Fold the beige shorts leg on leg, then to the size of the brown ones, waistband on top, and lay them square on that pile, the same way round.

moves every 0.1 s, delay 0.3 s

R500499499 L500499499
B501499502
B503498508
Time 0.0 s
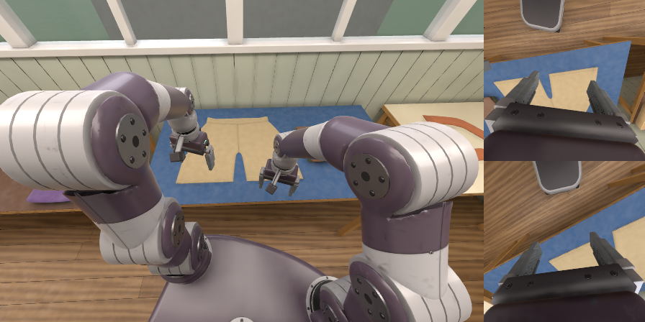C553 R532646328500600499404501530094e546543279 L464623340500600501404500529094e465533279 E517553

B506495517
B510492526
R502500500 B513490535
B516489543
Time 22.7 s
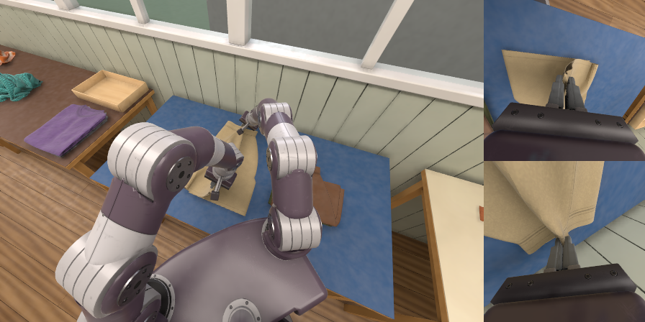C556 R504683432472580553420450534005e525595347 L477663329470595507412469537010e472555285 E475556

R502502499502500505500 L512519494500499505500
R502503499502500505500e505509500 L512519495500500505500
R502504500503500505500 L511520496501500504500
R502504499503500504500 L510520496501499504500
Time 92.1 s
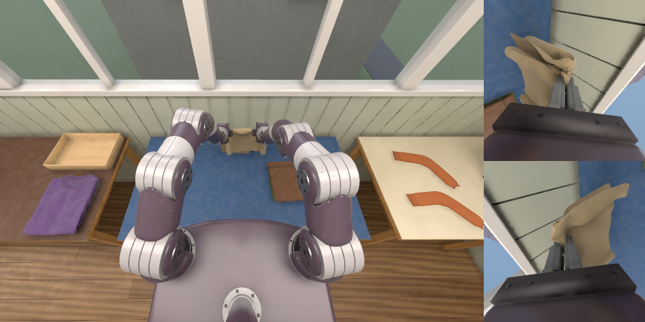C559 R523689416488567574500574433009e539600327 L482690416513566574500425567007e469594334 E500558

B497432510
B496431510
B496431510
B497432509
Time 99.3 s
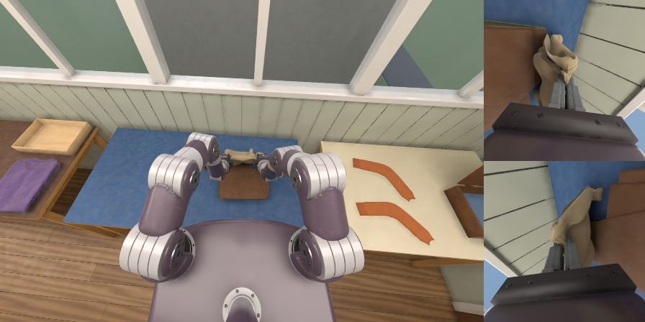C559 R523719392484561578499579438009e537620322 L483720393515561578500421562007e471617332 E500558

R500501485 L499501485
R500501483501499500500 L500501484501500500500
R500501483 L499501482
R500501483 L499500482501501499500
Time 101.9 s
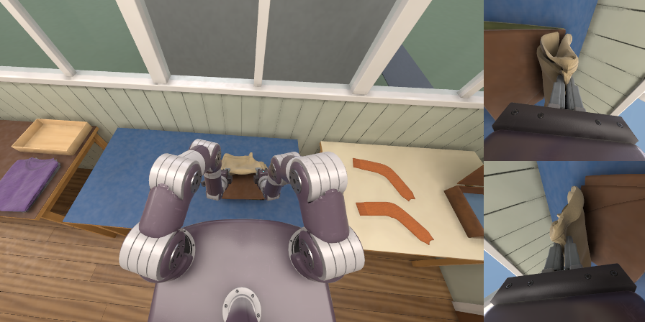C558 R523723372482559579500580440010e536621317 L482724373518559579500420560007e473620328 E500558

R500511487 L500511488
R500512487502500499500 L500511487501500500500
R500512487 L500512487502500500500
R501513486502500500500 L499513486502501500500
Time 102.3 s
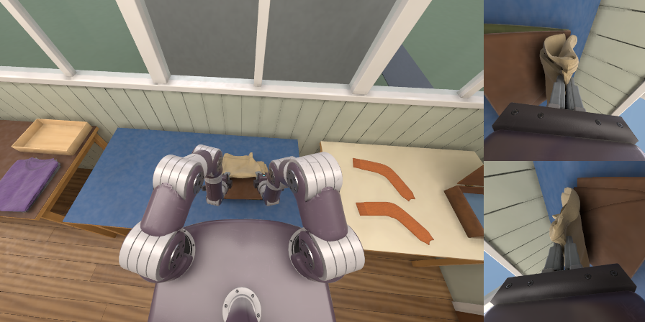C558 R523727368483557580500581442009e535625315 L482728369518558580500419558007e474625326 E500558

R501513487 L499513486502501499500
R500513486502500500500 L499513486502500499500
R500513487 L500513487
R500513487501499500500 L500513487501500500500
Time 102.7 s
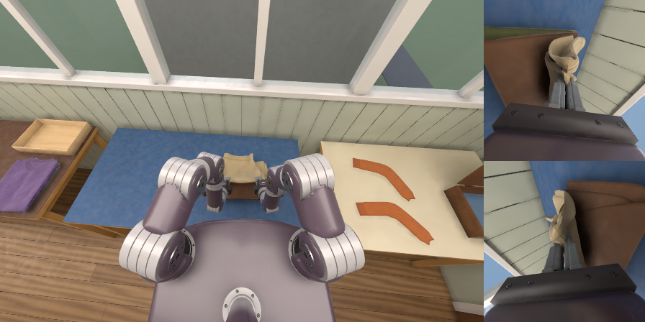C558 R523733363483556581500583444010e534632313 L482734363518556581501418557007e474632324 E500558

R500513487501499500500 L500513488
R500512488 L500512489502501500500
R500511489501500500500 L499511489
R500510490501500501500 L499510490
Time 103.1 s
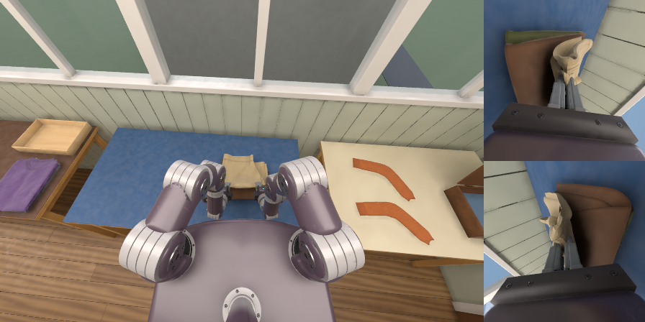C558 R523739358482554582500584445009e533639310 L482740358519554582500417555007e475639320 E500558

R501510490501499501500 L500509491501500499500
R501508491501499500500 L500509491
R501506493 L500507493501500500500
R500505494501500500500 L500505495
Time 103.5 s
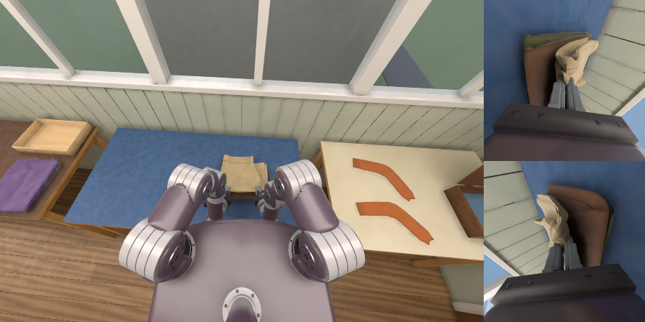C558 R523745354482553583500584446009e533645307 L482745355519553583500416554007e475646317 E500558

R500503496 L499502496
hold
hold
hold
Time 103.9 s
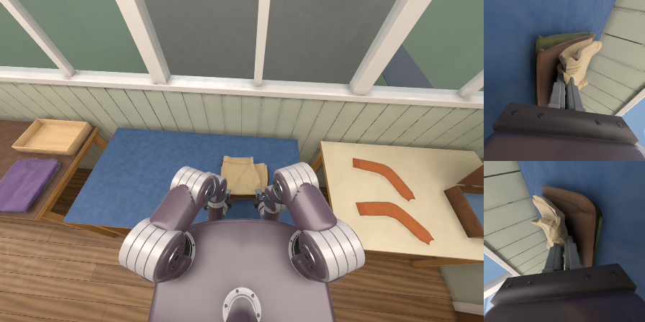C558 R523748352481552583500585447010e533649305 L482748352520552583500415553007e476650315 E500558

hold
R500499498 L500500498
R500500497 L500501496
R500501495 L499501495
R500501495 L499501495
R500501495499501500500 L499501495
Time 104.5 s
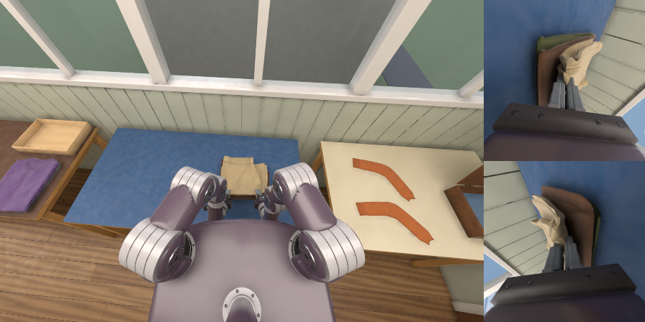C558 R523748352481552583500585447010e533650305 L482748352520552583500415553007e476650314 E500558

R500500495 L499500496
L500500497
hold
hold
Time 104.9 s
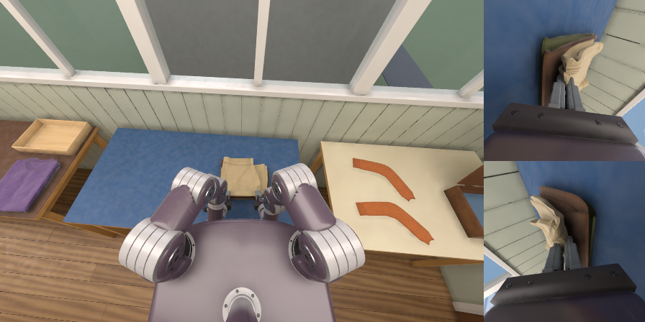C558 R523748351481552583500585447010e533650304 L482749351519552583500415553007e476651313 E500558

hold
R500499499500500500524 L500499499500500500525
hold
hold
hold
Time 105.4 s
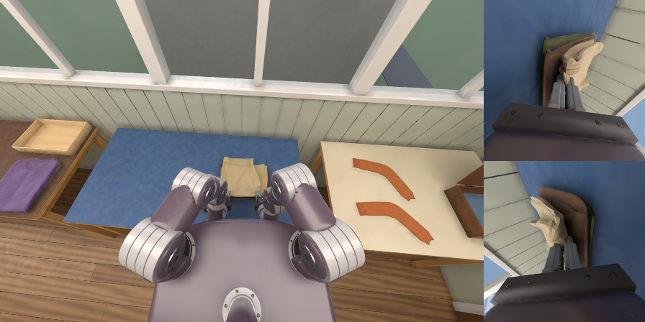C558 R523749350482552583500585447010e532650304 L482750350519552583500415553007e476652313 E500558

hold
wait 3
R500499498 L499499497
R500499495 L499499495
R499499492 L499499493
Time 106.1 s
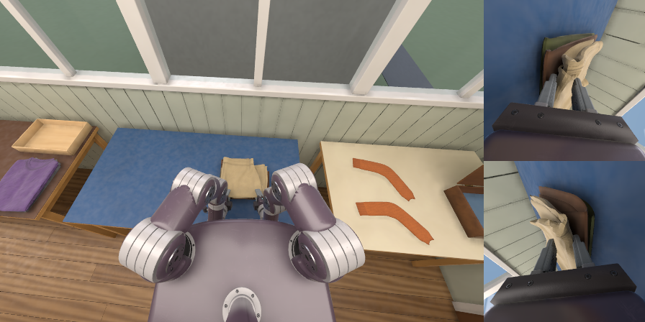C558 R523749350482553583500584447034e532650304 L482749350519552583500415553032e476652313 E500558

R499499490 L499498491500501500500
R500498489500499500500 L499497490
R501497488 L499497489
R501496488 L499497488
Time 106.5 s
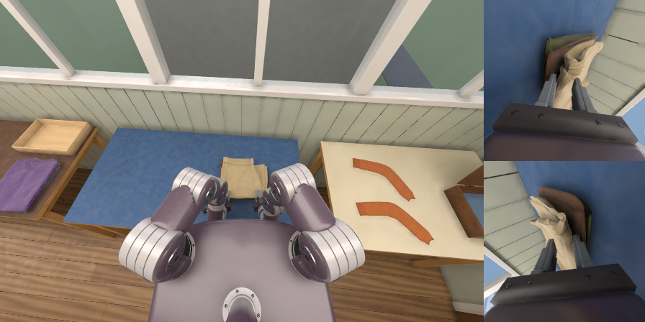C558 R523748348482553583500584446034e532650303 L482749348520552583500415553032e476652313 E500558

R501495487 L498495488
R501494488e497498500 L498494488
R502494488 L498494488
R503492491501499501500 L498493490500501499500
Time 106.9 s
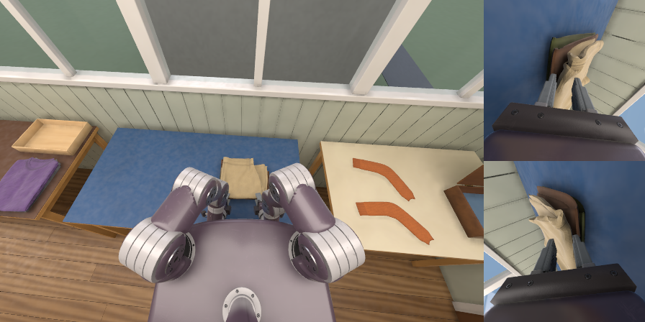C558 R523747343481553583500584446034e531649302 L481748344520552583501415553032e477651312 E500558

R504492492 L497492491
R505491494500499501500 L497491492
R507490495498500500500 L495489494499501500500
R508487497497499500500 L493487494498501499500
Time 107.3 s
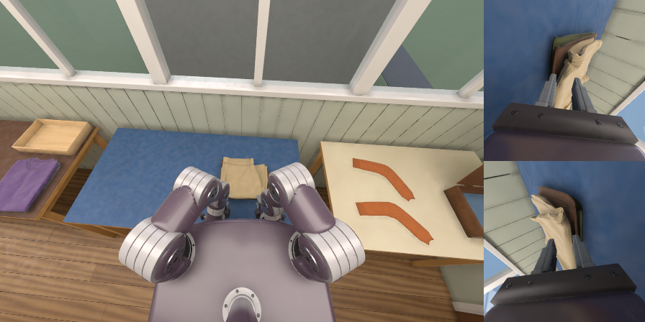C558 R524745339480552583500585447034e530648302 L480746339521552583500416554032e478650311 E500558

R510485497497499501500 L490485495497501499500
R512483497498499501500 L487483496497501499500
R514482497498499501500 L486482497498501499500
R514482497498499501500 L485482497498501499500
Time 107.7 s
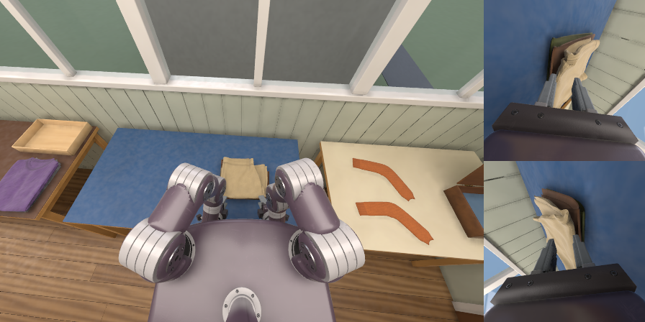C558 R527741337479554581500583444034e534643304 L478742337522554581500417555032e475647313 E500558

R515482498498500501500 L485482497498501499500
R514482498498500500500 L485482498498500499500
R513483499498499500500e526484512 L486483499498500500500e481490505
R512486499 L488486500499501500500
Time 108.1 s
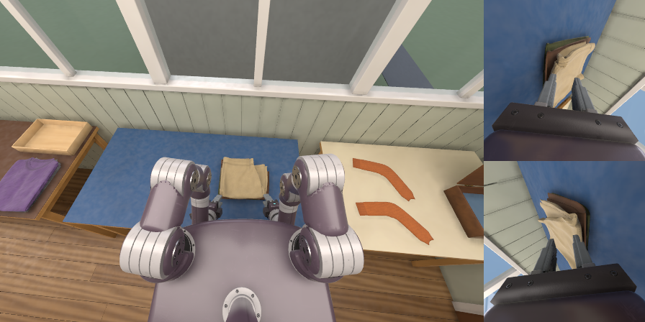C558 R533733336477558579500581441034e544635308 L471734336524557578500419559032e463639318 E500558

R511488500499500501500 L490488501499501499500
R507492499 L492491501499501499500
hold
R500498499
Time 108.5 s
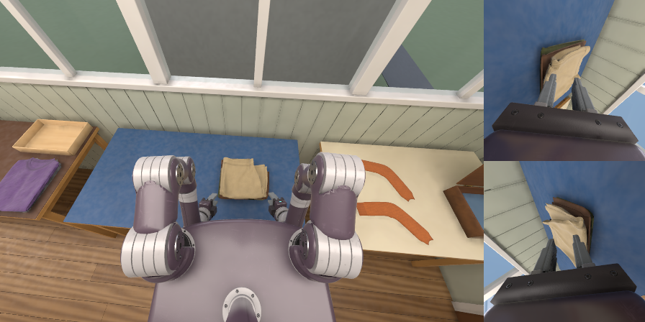C558 R539727336477560577500579439034e555629312 L466728336524559577501421561032e451633322 E500558

L500499499
hold
R502498499500500500540 L499498499500499500540
R505496499499500499540 L496496499500499501540
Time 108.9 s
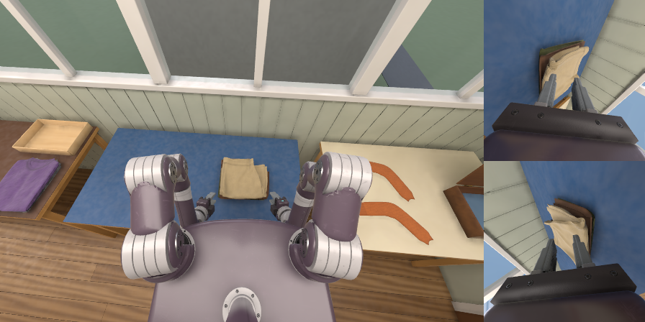C558 R540725336476560576500579438034e558626312 L465726336525560576500421562032e445631322 E500558

R508493499499500499540 L492493499499499501540
R511491499499501499521 L489490500499499501529
R513489500499501499500 L488489499498499501500
R514488500498502499500 L486488499498498501500
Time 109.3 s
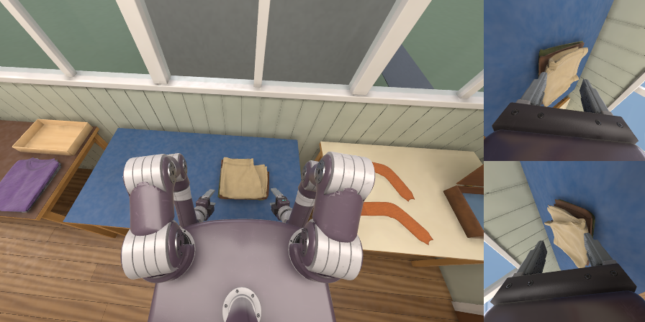C558 R541725335477561576500578438073e559625312 L464726336524560576500421562065e445630322 E500558

R514487500498502499500 L485487500498498501500
R515487499498501499500 L485487500498498501500
R515488499499501499500 L486487500499498501500
R514489500499501499500 L487488499499499501500
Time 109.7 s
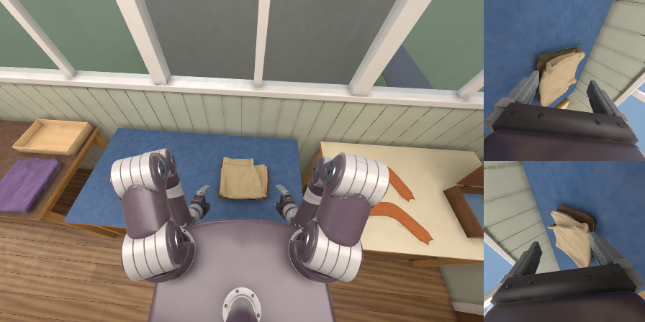C558 R546720336479563575500577436094e566619311 L458721336522562575500423564094e437624322 E500558

R512490500499501499500 L489490499499499501500
R509492499499501499500 L491492500499499501500
R506494499499501500500 L494494500499499501500
L497497499
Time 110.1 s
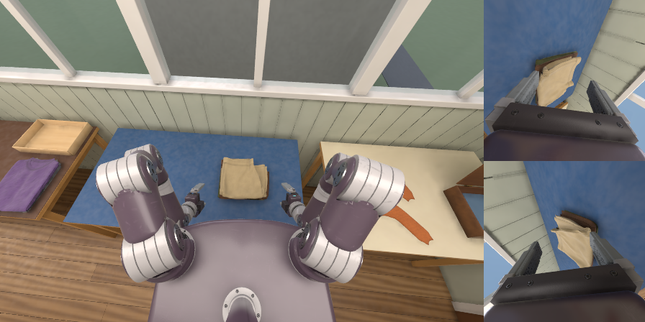C558 R553715336481565574500575434094e573613310 L452716336519565574500425566094e429617321 E500558

hold
hold
hold
hold
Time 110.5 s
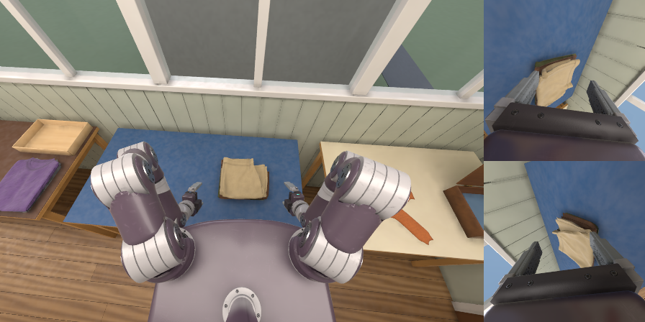C558 R556713336482566573500574433094e575609309 L449714336517566573500426567094e427614320 E500558

hold
hold
hold
hold
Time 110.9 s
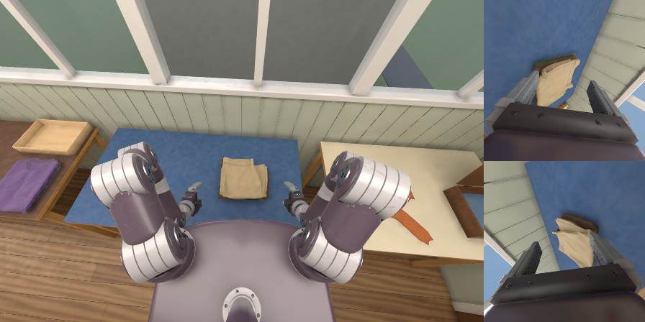C558 R555713336482566573500574433094e575609309 L450714336517566573500426567094e427614320 E500558

hold
hold
hold
hold
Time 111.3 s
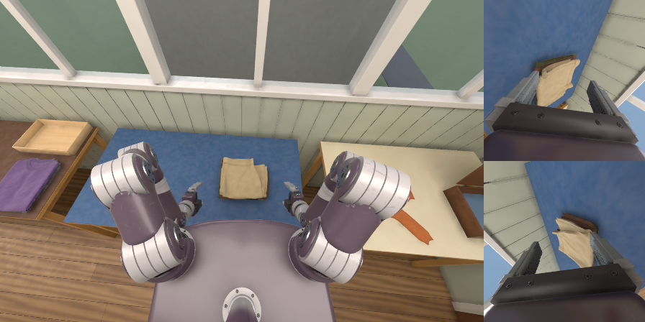C558 R555713336482566573500574433094e575609309 L450714336517566573500426567094e427614320 E500558

done
